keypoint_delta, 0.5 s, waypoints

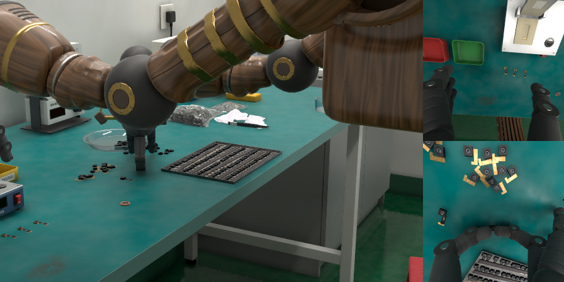R -154 483 1474, 0 100 6, -7 -6 100, 3, tips 0 -12 129, 23 98 133, 0 9 131, -23 98 133. L -384 349 1077, 0 100 0, 48 0 88, 126, tips 0 76 145, 23 -74 147, 0 -74 147, -23 -74 147. Camera 485, 0 28 96, 100 0 0

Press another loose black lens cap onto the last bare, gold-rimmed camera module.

R500500500500500504500501495t500508495i500490507m500486492r500489508 L500500500
